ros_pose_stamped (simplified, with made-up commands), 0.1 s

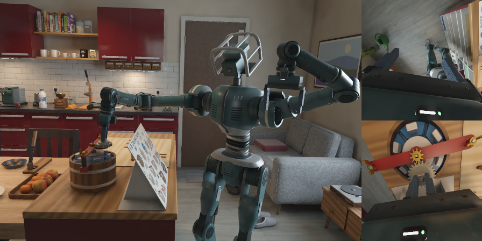R 596 -375 225, 8 -12 -99, -76 -64 2, 17. L 322 339 424, 0 0 -100, 0 -100 0, 110. Base. Camera 1314 646 564, -77 -61 -20, -62 78 3
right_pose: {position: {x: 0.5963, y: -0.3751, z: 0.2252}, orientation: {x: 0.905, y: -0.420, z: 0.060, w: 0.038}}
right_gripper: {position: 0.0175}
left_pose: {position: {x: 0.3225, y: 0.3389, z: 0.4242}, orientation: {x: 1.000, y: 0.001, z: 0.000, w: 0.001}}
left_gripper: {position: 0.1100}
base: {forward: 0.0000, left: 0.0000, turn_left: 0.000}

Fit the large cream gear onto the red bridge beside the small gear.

right_pose: {position: {x: 0.5963, y: -0.3751, z: 0.2242}, orientation: {x: 0.905, y: -0.420, z: 0.060, w: 0.038}}
right_gripper: {position: 0.0325}
left_pose: {position: {x: 0.3224, y: 0.3386, z: 0.4244}, orientation: {x: 1.000, y: 0.001, z: 0.000, w: 0.001}}
base: {forward: 0.0001, left: -0.0001, turn_left: 0.000}
